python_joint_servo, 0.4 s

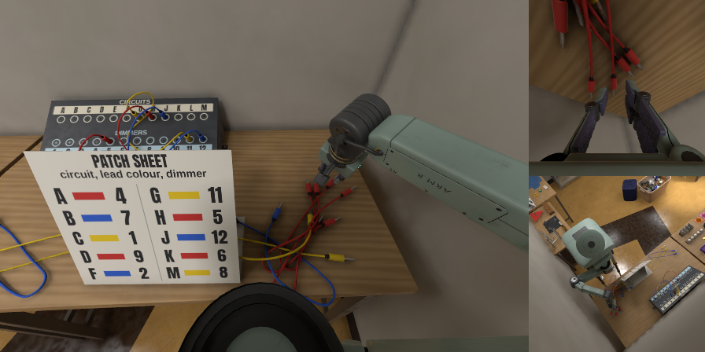R joints 100 108 -74 132 -87 75 -97, 611 -201 908, 39 -15 -91, 68 71 18, 28. Torso joints 583. Base. Head -2 47. Camera 236 -3 1312, 68 -2 -73, -3 -100 0
arm.servo_j([1.749, 1.885, -1.293, 2.303, -1.515, 1.317, -1.691])
arm.gripper.move(0.028)
torso.move(0.583)
base.move(0.000, 0.000, 0.000)
head.move(-0.034, 0.820)

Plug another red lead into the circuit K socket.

arm.servo_j([1.748, 1.881, -1.305, 2.307, -1.523, 1.313, -1.687])
arm.gripper.move(0.027)
